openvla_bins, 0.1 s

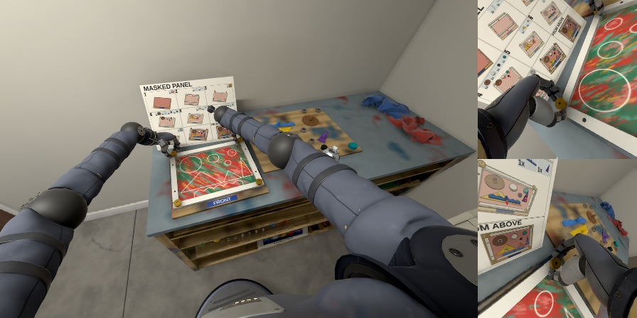R 5 -100 855, 0 66 75, 70 -54 47, 28, tips 14 25 125, 23 67 125, 7 68 126, -10 43 56, -22 42 51. L -302 -29 793, 0 65 76, -41 69 -60, 26, tips 16 -26 124, 24 -68 125, 6 -67 125, -10 -43 56, -22 -41 51. Base. Head -17 49. Camera 1499, 0 -66 -75

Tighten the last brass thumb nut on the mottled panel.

128 128 128 128 112 110 90 129 128 128 128 128 128 128 128 128 128 127 129 128 128 130 128 128 128 128 112 110 89 128 128 128 128 128 128 128 128 128 128 129 130 128 128 129 128 128 128 128 128
